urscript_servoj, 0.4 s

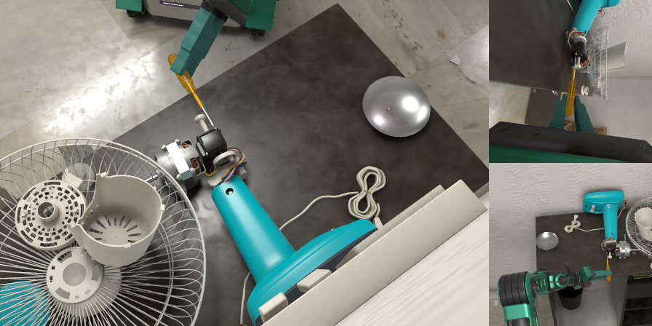R joints -52 46 -13 107 49 -4 -20, 940 176 52, 82 -37 -43, 31 -36 88, 17. Camera 1404 372 901, -34 -6 -94, -17 98 0
servoj([-0.9103, 0.8103, -0.2244, 1.8685, 0.8581, -0.0614, -0.3459])
rq_move(221)

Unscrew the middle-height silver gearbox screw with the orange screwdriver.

servoj([-0.4933, 0.5648, -0.0780, 1.8046, 0.1878, 0.2600, -0.4300])
rq_move(255)
